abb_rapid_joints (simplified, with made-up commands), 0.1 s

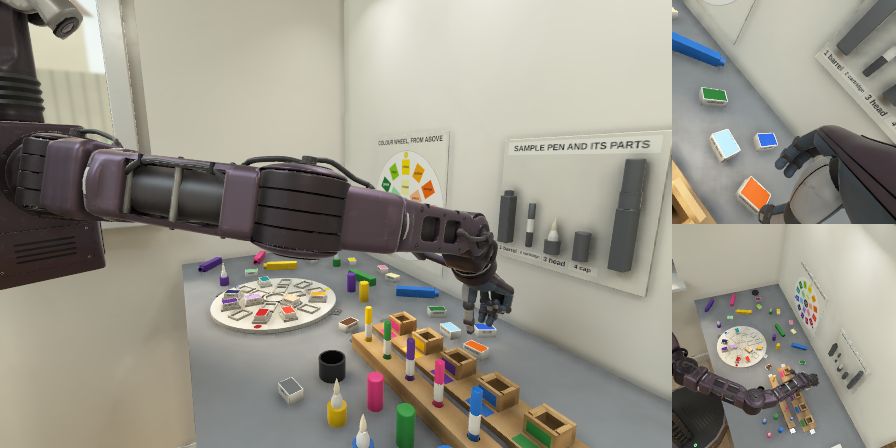R joints 76 71 -89 63 90 -40 3, 540 -517 64, 0 1 -100, 98 -19 0, 36, tips 12 15 105, 20 63 105, 5 64 106, -8 34 55, -18 33 50. Torso joints 620. Base. Camera -32 -690 349, 74 65 -19, 66 -75 -1
MoveAbsJ [76.2,70.9,-89.1,62.6,90.0,-40.3,3.2], v10, fine, tool0;
g_MoveTo 36.2;
Set_thumb [12.3,14.6,104.5];
Set_index [19.8,63.2,105.1];
Set_middle [5.2,63.5,105.6];
Set_ring [-8.3,33.6,55.4];
Set_little [-17.6,33.2,49.5];
Set_torso [620.1];
Set_base [0.0,0.0,0.0];

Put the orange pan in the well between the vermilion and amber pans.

MoveAbsJ [75.1,69.2,-89.4,59.7,89.2,-39.1,4.6], v150, fine, tool0;
g_MoveTo 36.1;
Set_thumb [12.4,13.8,104.6];
Set_index [19.8,64.0,105.1];
Set_middle [5.2,64.1,105.6];
Set_ring [-8.4,33.7,54.6];
Set_little [-17.4,33.2,49.4];
Set_base [0.0,0.1,0.0];
